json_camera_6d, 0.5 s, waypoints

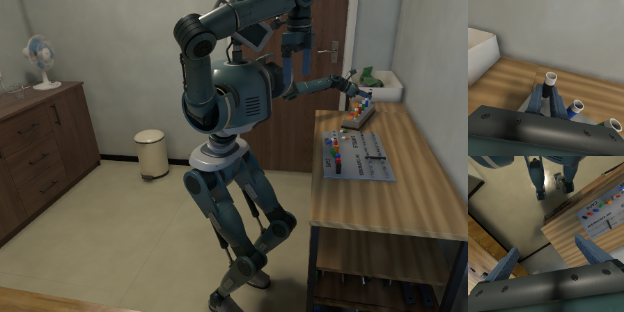R 181 -232 980, 5 89 45, 57 -40 72, 110. L 730 -323 1848, 91 40 -2, -22 45 -86, 16. Base. Camera 1486, -5 -89 -45
{"right": {"position": [0.181, -0.232, 0.980], "rotation": [-0.817, -0.225, 0.530, 0.574, -0.397, 0.716], "gripper": 0.110}, "left": {"position": [0.730, -0.323, 1.848], "rotation": [0.337, -0.795, -0.505, -0.222, 0.454, -0.863], "gripper": 0.016}, "base": [0.000, 0.000, 0.000]}

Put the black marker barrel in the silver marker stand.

{"right": {"position": [0.181, -0.232, 0.979], "rotation": [-0.817, -0.225, 0.530, 0.574, -0.397, 0.716], "gripper": 0.110}, "left": {"position": [0.730, -0.297, 1.861], "rotation": [0.338, -0.794, -0.505, -0.222, 0.454, -0.863], "gripper": 0.000}, "base": [0.000, 0.000, 0.000]}
